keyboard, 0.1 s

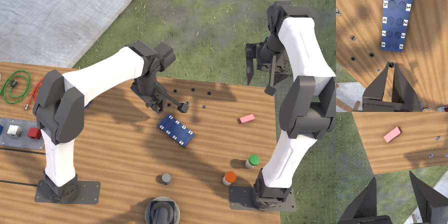R 285 741 459, -2 100 6, -100 -2 7, 75. L -39 797 392, 0 100 0, -72 0 -69, 14. Camera 868, -1 90 44, 100 2 0

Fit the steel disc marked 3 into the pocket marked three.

L> d8 f5 s11 e2 x1
